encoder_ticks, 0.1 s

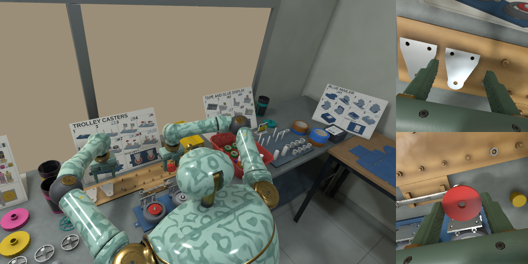R joints 131 25 -113 97 138 -91 92, 540 -107 114, 2 0 -100, -1 -100 0, 53. L joints 118 22 -110 64 138 -99 68, 650 179 76, -1 1 -100, -1 -100 -1, 65. Torso joints 189. Base. Camera -184 315 926, 64 -50 -58, -55 -83 10
3537,2332,759,3147,3613,1016,3094,53,3390,2300,796,2776,3614,922,2824,65,189,0,0,2048

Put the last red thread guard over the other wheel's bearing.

3575,2361,754,3293,3599,1054,3183,43,3390,2300,795,2776,3613,923,2825,65,189,0,0,2048
